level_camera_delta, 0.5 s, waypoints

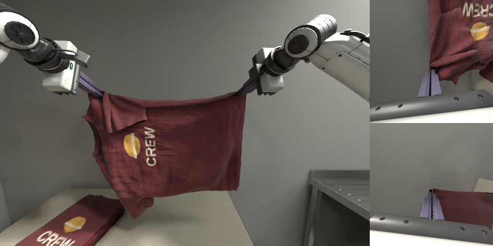R 234 -51 518, -8 33 94, 3 94 -33, 3. L -327 -48 472, -8 34 94, 3 94 -33, 3. Base. Head -5 8. Camera 613, 0 14 99, 100 0 0

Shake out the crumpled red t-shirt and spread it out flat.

R500500497500500500497 L499499497499501500497 E500501
